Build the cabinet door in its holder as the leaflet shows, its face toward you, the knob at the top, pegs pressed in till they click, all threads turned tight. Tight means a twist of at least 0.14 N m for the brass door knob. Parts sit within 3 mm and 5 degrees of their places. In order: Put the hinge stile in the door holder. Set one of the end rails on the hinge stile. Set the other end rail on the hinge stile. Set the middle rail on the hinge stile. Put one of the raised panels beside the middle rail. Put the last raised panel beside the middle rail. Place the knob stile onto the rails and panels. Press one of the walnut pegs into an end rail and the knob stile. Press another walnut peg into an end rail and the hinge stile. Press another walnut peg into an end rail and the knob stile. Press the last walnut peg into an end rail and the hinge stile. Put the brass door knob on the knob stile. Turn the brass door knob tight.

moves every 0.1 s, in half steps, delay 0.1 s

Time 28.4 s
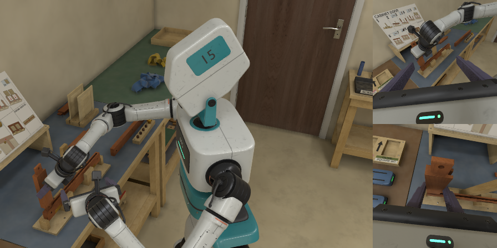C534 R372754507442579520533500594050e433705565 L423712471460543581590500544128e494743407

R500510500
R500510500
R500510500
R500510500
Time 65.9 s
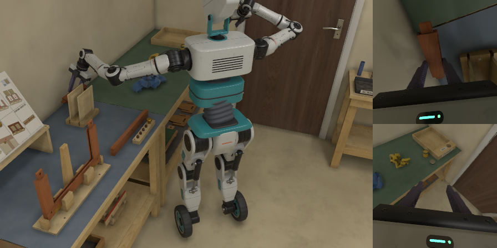C534 R574707835474572565593500536072e658691776 L340780739460592496581533452045e414722683

L549462598524500501500
L549466596522500501500
L556462587520500500500
L569460577522500499500
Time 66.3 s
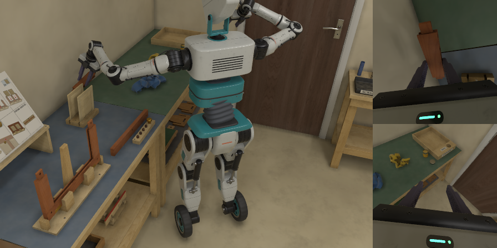C534 R574707835474572565593500536072e658691776 L351771760460591512581541459045e414723687

L576456570522500499500
L579456566521500496500e507516509
L581456564521500496500
L581458562521500496500
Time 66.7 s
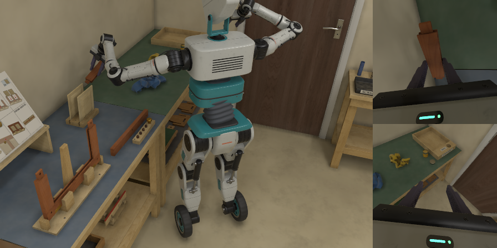C534 R574707835474572565593500536072e658691776 L368762775461588526582547466045e415725689

L581454562521500494500
L583454560521500494500
L586456559521502494500
L584456558521502492500
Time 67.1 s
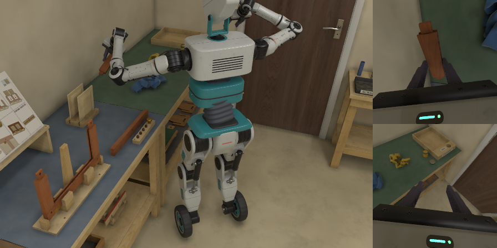C534 R574707835474572565593500536072e658691776 L387752789463584540583549474045e417727693

L584454556521502490500
L586452557521502490500e517514540
L588452555521504490500e521514545
L588452553522504488500
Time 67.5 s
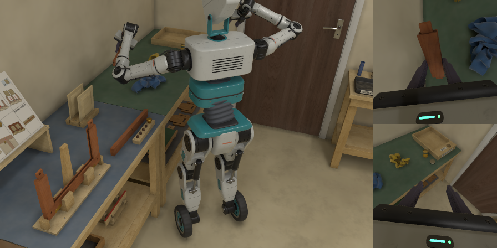C534 R574707835474572565593500536072e657691776 L406741801469579554586547481045e420729701

L588452553524504489500
L591450551524504487500
L591450549522504484500
L591448547522506484500
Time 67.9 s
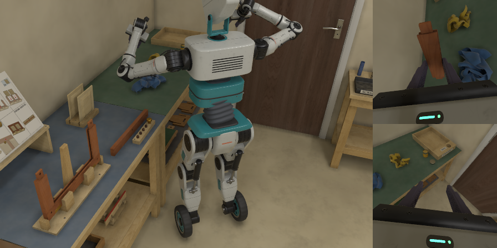C534 R574707835474572565593500536072e658691776 L426731813478571567590541486045e424731711

L594446543522508483500e531512542
L594444539525508479500e533514540
L593444527525508477500e530514532
L593446513523510477500e527516523
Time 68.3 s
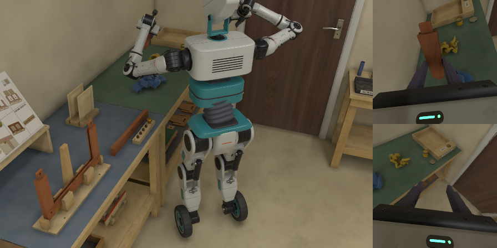C534 R574707835474572565593500536072e658691776 L446719822492560579595530487045e431733721

L596446491523512477500
L596446475521514474500
L593446483519514474500
L591448501515514474500
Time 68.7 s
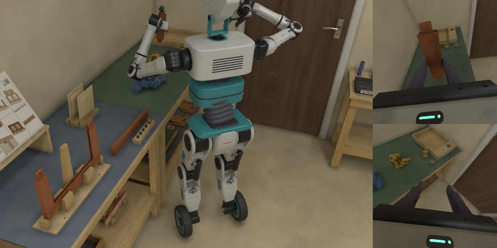C534 R574707835474572565593500536072e658691776 L467706819509546588597514482045e436737724

L577454515513512479500
L560462523510510485500e534498532
L544472521505508491500
L528480515503504494500
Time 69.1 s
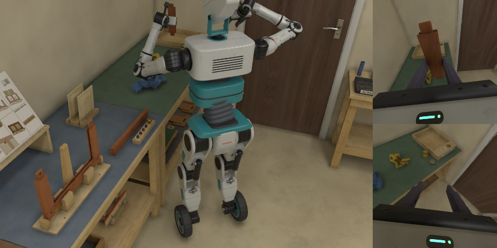C534 R574707835474572565593500536072e658691776 L483697823523537590597501475045e443737731

L515490508
hold
hold
L500500500
B500500494
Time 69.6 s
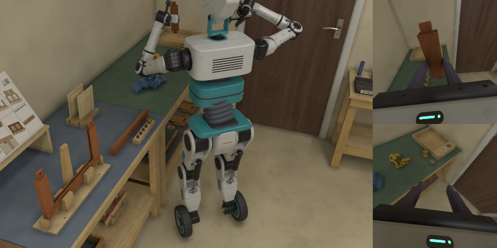C534 R574707835474572565593500536072e658691776 L486695824524535590597500474045e446736734

B500500484
B500500471
R502500500 L502500500 B500500460
R504500500 L504500500 B500500450
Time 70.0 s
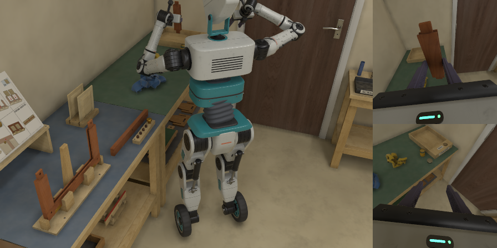C534 R581707833478572566595500532072e661691770 L492695827529536589595500469045e448736739

B500500441
R502500498 L502498500502502500500 B500500434
B500500429
B500500425
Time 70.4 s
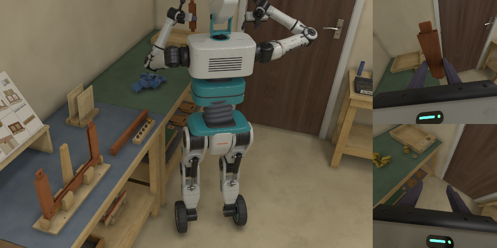C534 R606707825490572569599500515072e674691749 L518695835544535582588500452045e458736756

B500500424
L502500498 B500500426
B500500430
B500500435
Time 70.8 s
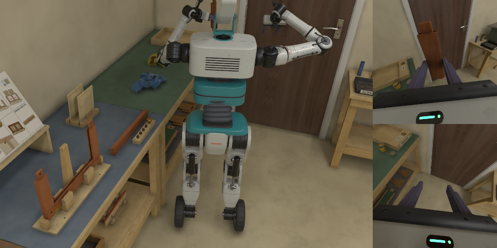C534 R636707808506572570600501491072e684691718 L552695838562535570574500433045e475736775

L498500500 B500500441
B500500450
B500500460
R498500502 L496498502 B500500472
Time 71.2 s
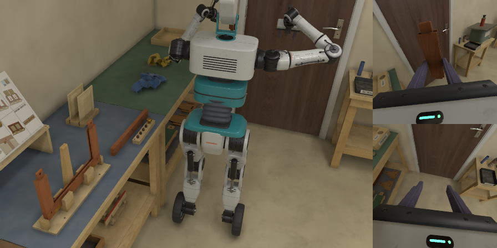C534 R656707790518572567596501473072e687691693 L579695835574535557561500421045e492736787

B500500484
R498500504 L496500502 B498500495
R498500502 B491500500
B480500501
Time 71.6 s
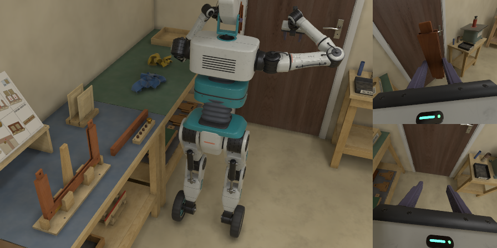C534 R661707784522572566595501468072e687691685 L587695833577535553556500417045e497736789

L498496496500498500500 B468500500
B457500500
B449500500
B443500500
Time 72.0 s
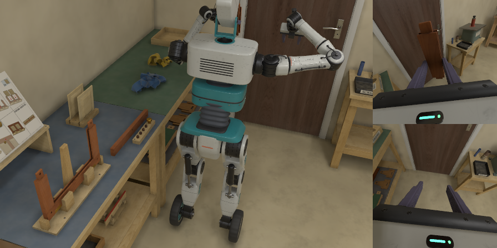C534 R656708772522572566595500468072e683691673 L582695821577535553557500418045e493736777

B439500500
B436500500
B436500500
B439500500
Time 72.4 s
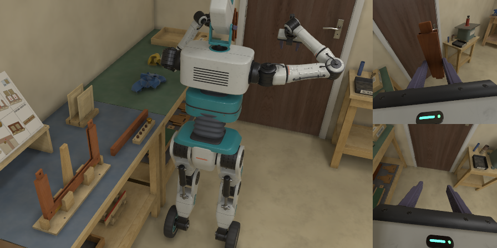C534 R648707747522572566595500468072e674691648 L573695796577535554557500418045e484736752

B443500500
B450500500
B458500500
B468500500
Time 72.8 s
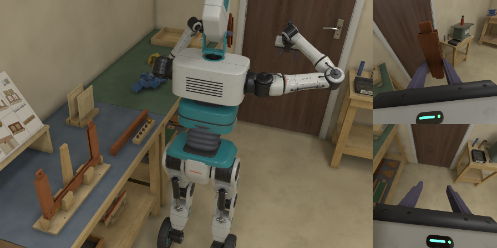C534 R638707720522571566595500468072e664691619 L564695769577535554557500418045e475736723

B479500500
B491500500
B499500504
B501500512
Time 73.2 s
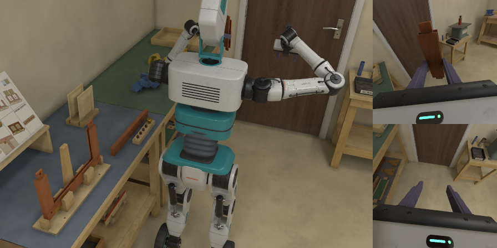C534 R636707712522571566595500468072e662691614 L562695761577535554557500418045e473736718

B500500523
R498498500 L496498498 B500500534
B500500544
R498500504 B499500552
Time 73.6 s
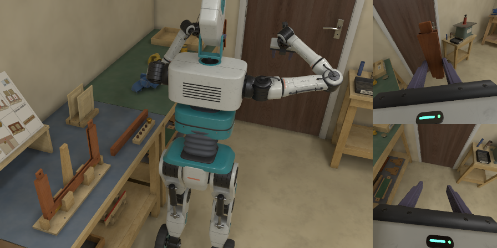C534 R630707720518572568597501474072e663691624 L552695764573535559562500422045e466736715

B499500559
B500500565
L498500500 B500500571
L498500502 B500500575
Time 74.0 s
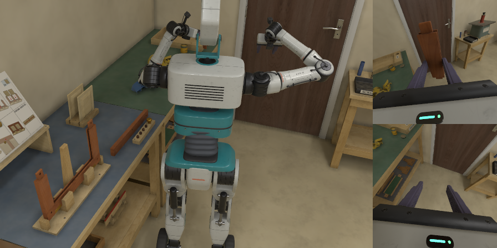C534 R610707738505572570600500492072e659691649 L526695767561535571575500434045e450736703

B500500577
B500500577
R500500500 B500500577
B500500575
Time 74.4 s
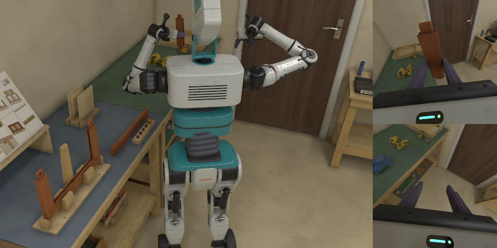C534 R579707755489572569599500516072e648691679 L491695763543535583589500454045e432736683

B500500572
B500500566
B500500560
L502500500 B500500553
